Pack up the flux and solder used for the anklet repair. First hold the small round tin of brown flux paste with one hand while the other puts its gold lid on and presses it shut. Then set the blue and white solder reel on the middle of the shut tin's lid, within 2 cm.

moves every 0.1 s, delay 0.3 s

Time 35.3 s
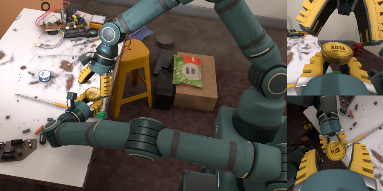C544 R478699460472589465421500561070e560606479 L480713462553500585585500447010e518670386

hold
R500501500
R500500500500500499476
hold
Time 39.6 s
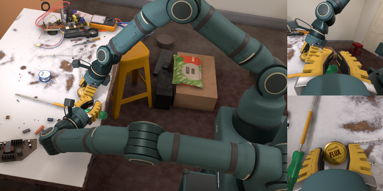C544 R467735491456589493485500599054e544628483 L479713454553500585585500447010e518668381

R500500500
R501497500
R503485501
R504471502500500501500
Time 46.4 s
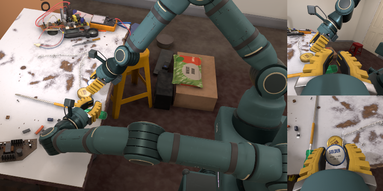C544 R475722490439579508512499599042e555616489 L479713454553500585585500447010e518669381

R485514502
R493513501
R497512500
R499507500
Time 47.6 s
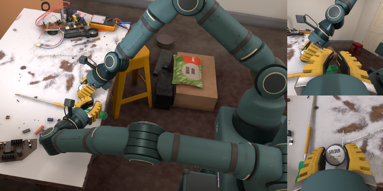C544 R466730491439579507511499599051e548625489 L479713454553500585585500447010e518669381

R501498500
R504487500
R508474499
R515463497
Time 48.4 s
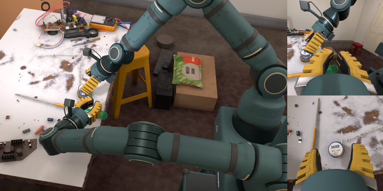C544 R471718490439579507511499599067e553617487 L479713454553500585585500447010e518669381

R519476498
R510488499
hold
hold
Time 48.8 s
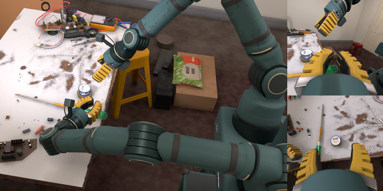C544 R482702489439579507511500599067e567602482 L479713454553500585585500447010e518669381

hold
hold
hold
hold
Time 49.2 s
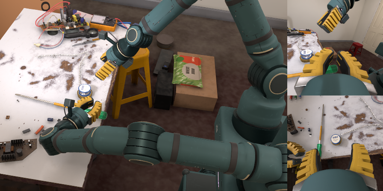C544 R483701489439579507511500599067e570599481 L479713454553500585585500447010e518669381

hold
hold
hold
hold
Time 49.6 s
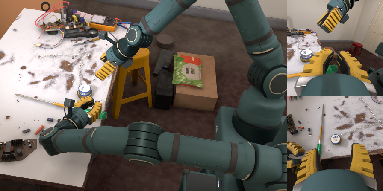C544 R483701489439579507511499599067e570599480 L479713454553500585585500447010e518669381

hold
hold
hold
hold
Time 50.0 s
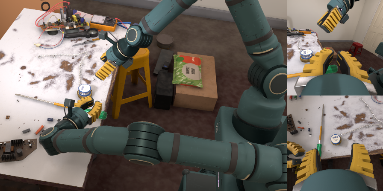C544 R483701489439579507511499599067e570599480 L479713454553500585585500447010e518669381

done
